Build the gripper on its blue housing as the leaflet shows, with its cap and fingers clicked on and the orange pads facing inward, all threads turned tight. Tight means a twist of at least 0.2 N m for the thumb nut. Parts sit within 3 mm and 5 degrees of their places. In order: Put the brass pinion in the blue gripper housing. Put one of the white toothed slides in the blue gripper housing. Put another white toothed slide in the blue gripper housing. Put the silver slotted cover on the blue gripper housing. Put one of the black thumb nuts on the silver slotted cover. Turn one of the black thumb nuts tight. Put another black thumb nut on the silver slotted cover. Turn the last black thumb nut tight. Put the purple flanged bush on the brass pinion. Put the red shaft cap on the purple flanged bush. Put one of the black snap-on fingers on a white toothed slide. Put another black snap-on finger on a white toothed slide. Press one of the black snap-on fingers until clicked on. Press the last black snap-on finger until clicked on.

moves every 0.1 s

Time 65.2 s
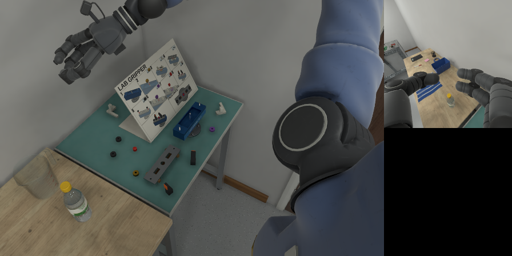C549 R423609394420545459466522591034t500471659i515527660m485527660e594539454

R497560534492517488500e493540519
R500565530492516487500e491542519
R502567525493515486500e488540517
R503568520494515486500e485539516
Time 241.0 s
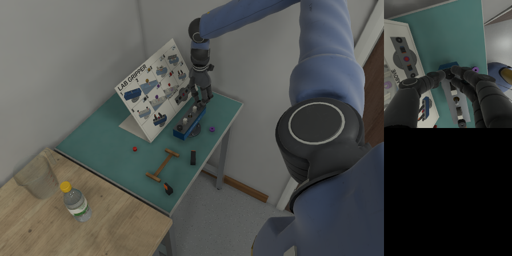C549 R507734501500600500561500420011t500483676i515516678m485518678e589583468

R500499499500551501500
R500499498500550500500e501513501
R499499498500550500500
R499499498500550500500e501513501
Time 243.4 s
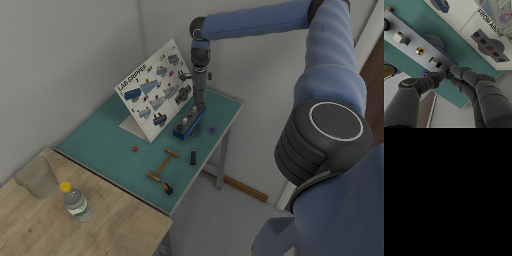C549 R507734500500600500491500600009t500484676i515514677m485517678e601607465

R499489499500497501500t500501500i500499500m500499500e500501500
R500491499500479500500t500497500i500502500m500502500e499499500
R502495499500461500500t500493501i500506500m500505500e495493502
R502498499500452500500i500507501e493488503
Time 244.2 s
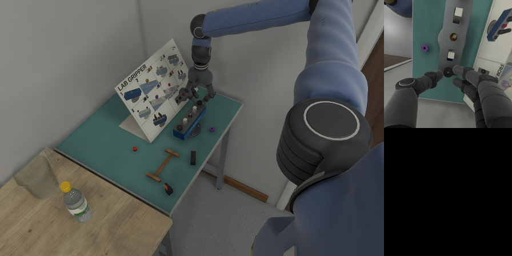C549 R508731500500600500406500533020t500478676i515520678m485521678e601600466

R501499500500450500500
R499499500500450500500e490491503
R500498500500450500500
R500498500500451500500
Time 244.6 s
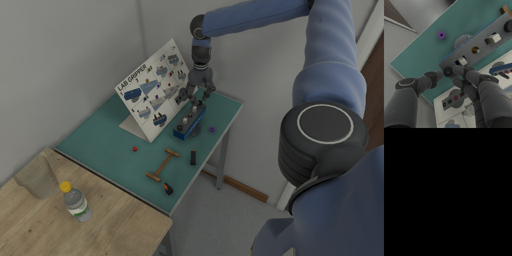C549 R508731501500600500408500460021t500478676i515521678m485521678e598595466

R500498500500451500500e488490504
R499499500500450500500
R499499500500450500500e489491503
R500500499500450500500
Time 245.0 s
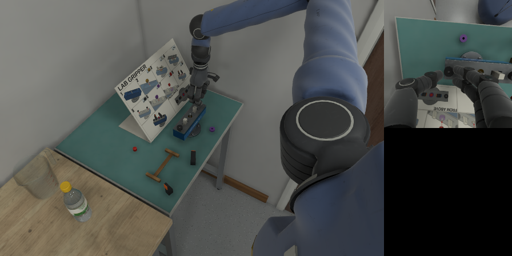C549 R508732501500600500451500413021t500478676i515521678m485521678e595590467

R499498499500450500500e491494502
R499498499500450500500
R498498499500450500500
R499498498500450500500e489491502
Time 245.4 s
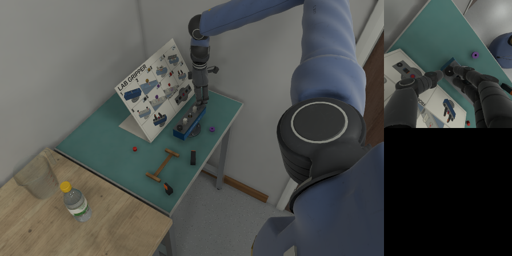C549 R507731501500600500533499406021t500478676i515521678m485521678e592585468

R500498498500451500500
R500498498500451500500e490494502
R500499498500450500500
R500499498500450501500
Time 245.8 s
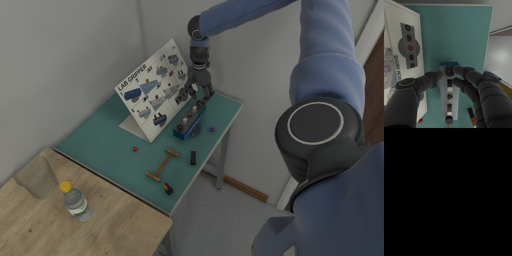C549 R506732501500600500588500452021t500478676i515521678m485521678e589581468

R500499498500450500500e491493501
R500498498500450500500
R500498497500450500500e491494501
R501498497500450500500
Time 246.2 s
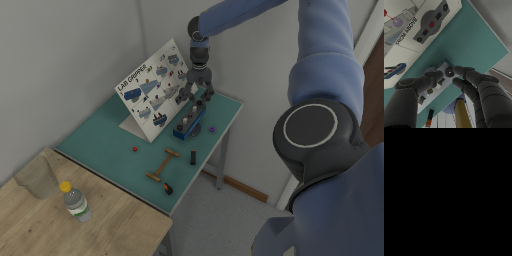C549 R506731500500600500599500516021t500478676i515521678m485521678e586577468

R501498498500450500500e491493501
R502499498500450500500
R501499498500454500500
R501499498500473500500e494499501
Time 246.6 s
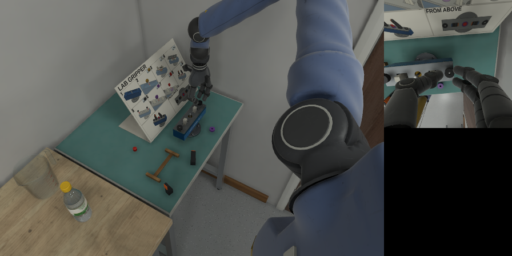C549 R507732500500600500563500578021t500478676i515521678m485521678e583572468

hold
hold
R501498499500500500500
R501498499
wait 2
R500499499m500498499
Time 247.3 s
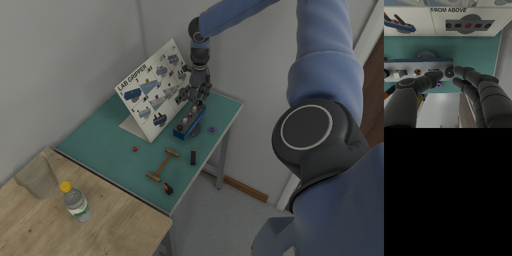C549 R507731500500600500557500582021t500478676i515521678m485521678e583572468

R500504499t500504500i500496500m500494499
R501509499500504500500
R501507499500521500500t500504500i500496500
R500502499500539500500t500504500i500495500m500500501e499514503
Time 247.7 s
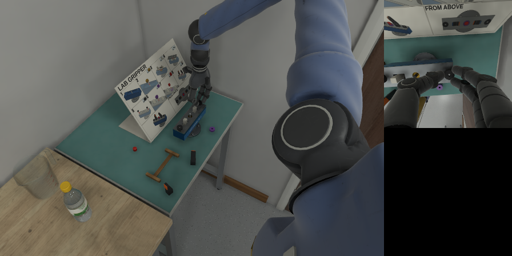C549 R507734500500600500562500579014t500481676i515518678m485517677e582574468

R499500499500548500500t500499500
R499500499500550501500i500495500m500501500
R500500500501551501500i500495500e504513501
R499500500501550500500i500495500
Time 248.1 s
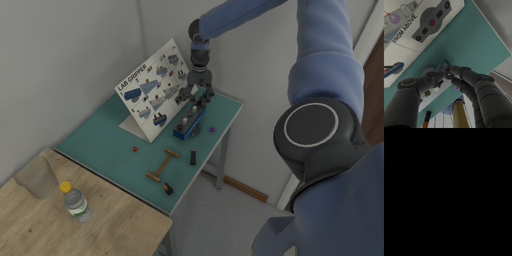C549 R507734501500600500599500511013t500480676i515513678m485519678e585578468

R499500499500550500500i500495500e501516502
R499500498500550500500i500494500m500499500
R499500498500551501500t500502500i500498499m500498500
R498500498500550501500t500504499i500497498m500496499e502513501
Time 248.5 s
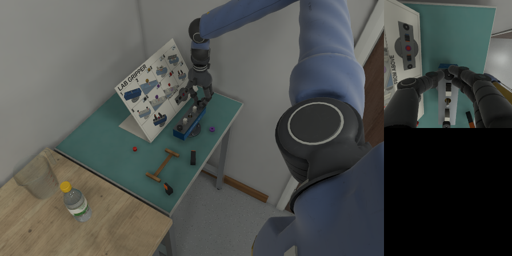C549 R507734501500600500580500440012t500481676i515510679m485520678e588581468

R498500498500550501500
R498499498500550500500t500504499i500497499m500495499e503515501
R497499498500551500500i500496499
R497499498500550501500
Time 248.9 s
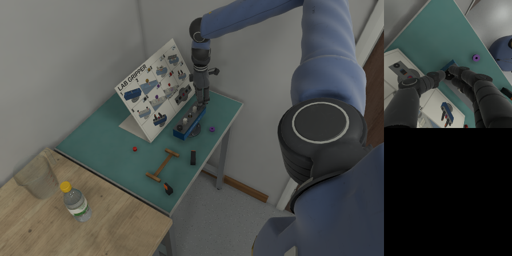C549 R508734501501600500518500402009t500483676i515511678m485519678e591586468

R497499498501550501500e503513500
R497500499501551500500
R497500499500550500500e501515501
R497500499500551501500i500496499
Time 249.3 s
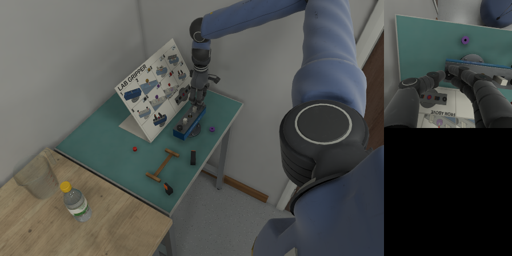C549 R508734501501600500447500415009t500483676i515510678m485518678e594591467

R498500499501551501500t500504499e502514500
R498500500501551500500
R498500500501551500500e503516500
R498500500501551500500
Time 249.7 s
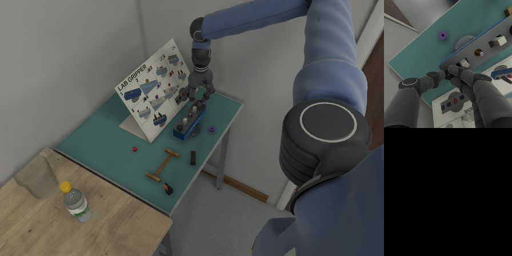C549 R508734500500600500403500474009t500482676i515509678m485518678e597596467

R499500500501550501500
R499500500501551501500e502513500
R500500499500550500500
R500500499500551500500e500516500
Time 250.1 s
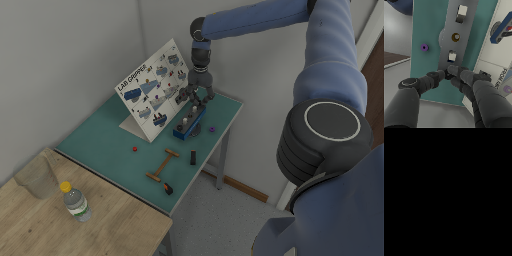C549 R508734500500600500411500546008t500482677i515509678m485517678e599601466

R500500499501551500500
R500500498501551500500e501515499
R500500498500551500500
R500500498500546500500e498514500
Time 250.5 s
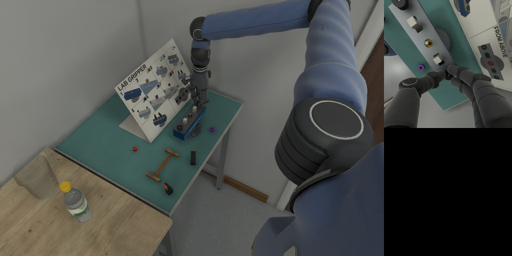C549 R507734500500600500466500594007t500483676i515508677m485517678e601606465

R501500499500528500500m500496499
R501500499500511500500
hold
hold
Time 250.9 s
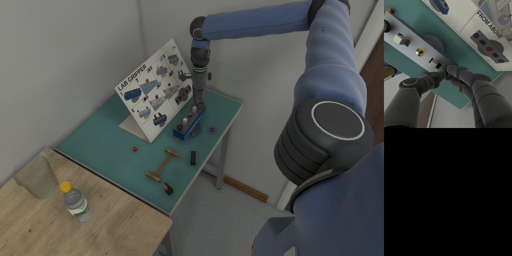C549 R507734500500600500491500600006t500484676i515507677m485517678e602609465

R502495498m500496499
R502491498t500501500m500499500
R501489499t500498500i500501500m500502500
R501489499500496500500t500495501i500503500m500504500
